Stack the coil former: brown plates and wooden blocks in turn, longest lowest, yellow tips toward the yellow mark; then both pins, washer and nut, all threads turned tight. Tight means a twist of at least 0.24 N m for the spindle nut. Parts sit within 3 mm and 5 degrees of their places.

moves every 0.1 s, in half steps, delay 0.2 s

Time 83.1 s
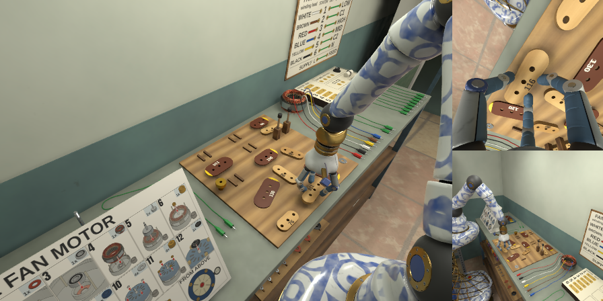C540 R567641379500600500424500566040t500467647i521514645m478514645e581508336

R436406501e479458449
R417420500
R400438498499502502500
R390456500
R384476499499502502500
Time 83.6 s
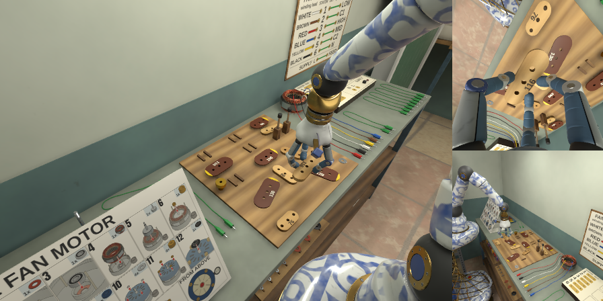C540 R549615378500600500425500566037t500467646i519515644m481515644e574497324

R381488500
R379494499500502500500
R382498498500502500500
R382500498499502502500
R380500497499502502500e447532529
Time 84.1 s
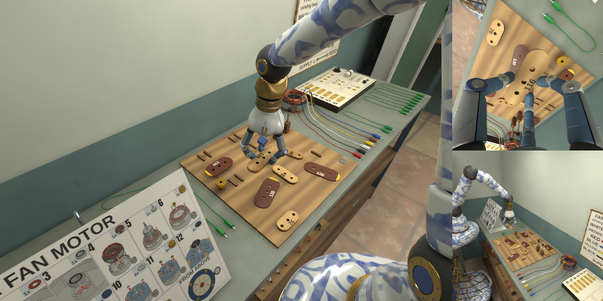C540 R516612378501600500426500567037t500467646i518515644m481515644e559501328

R379500494
R381500491502502501500
R383500487502504501500
R383500483
R384500476501502503500
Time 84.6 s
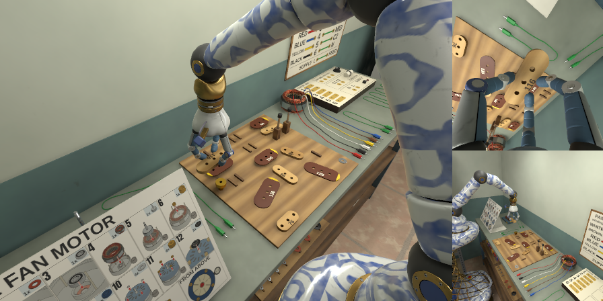C540 R487612376501600500428501569037t500467646i518515644m481515644e542510334

R386498473501502503500
R387498467
R388500460499502502500
R391500453
R394500448502502501500
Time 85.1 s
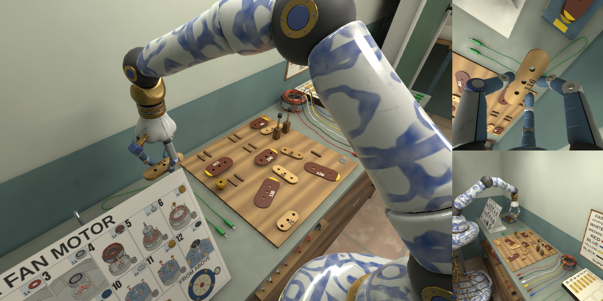C540 R452612367500600499429501571037t500467646i518515644m481515644e521523332

R396500444502502501500
R400500444
R424502456
R446502470
R455500479
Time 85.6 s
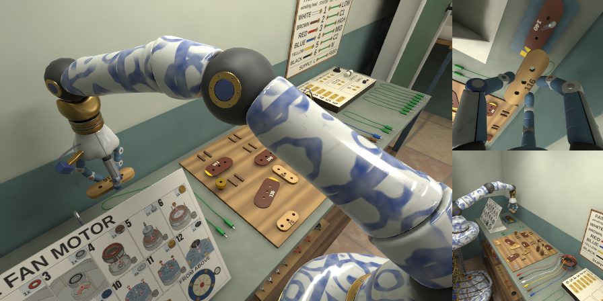C540 R427612353501600500430501571037t500467646i518515644m481515644e501542323

R464500482
R483502489
R498498499500502500500
hold
R500500500500500500500
